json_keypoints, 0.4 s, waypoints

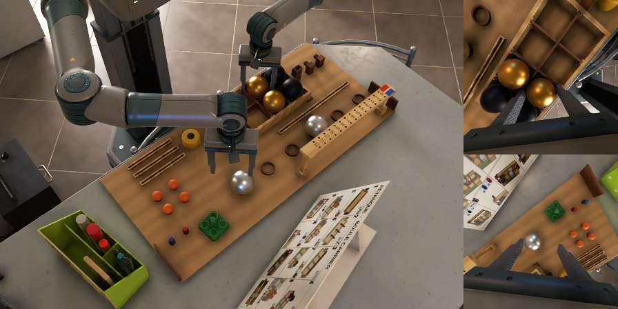R 713 -182 1073, 1 0 -100, -71 -70 -1, 90. L 478 136 960, 0 0 -100, -72 -70 0, 84. Base. Camera 1197 -598 2181, -40 34 -85, 65 76 0
{"right": {"points": [712.6, -182.0, 1192.7, 752.8, -143.4, 1073.0, 674.1, -220.6, 1072.4]}, "left": {"points": [478.0, 136.0, 1080.4, 440.9, 99.7, 960.4, 515.2, 171.9, 960.4]}, "base": [0.0, 0.0, 0.000]}

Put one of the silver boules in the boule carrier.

{"right": {"points": [714.0, -152.2, 1157.0, 752.7, -113.6, 1036.7, 674.0, -190.8, 1037.2]}, "left": {"points": [478.3, 136.6, 1087.1, 439.4, 99.3, 967.2, 516.7, 173.6, 967.0]}}
